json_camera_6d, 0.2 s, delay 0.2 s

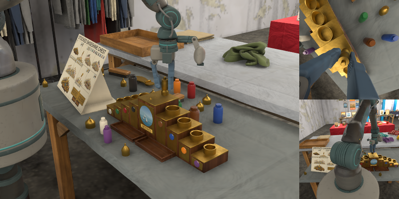R 68 -49 1253, 3 92 38, 99 3 -15, 25. Base. Camera 1340, -3 -92 -38
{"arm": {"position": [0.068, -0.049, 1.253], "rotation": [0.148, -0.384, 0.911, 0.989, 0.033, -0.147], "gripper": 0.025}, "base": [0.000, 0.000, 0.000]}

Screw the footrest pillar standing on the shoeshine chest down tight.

{"arm": {"position": [0.061, -0.043, 1.247], "rotation": [0.888, -0.201, 0.413, 0.458, 0.322, -0.829], "gripper": 0.000}, "base": [0.000, 0.000, 0.000]}
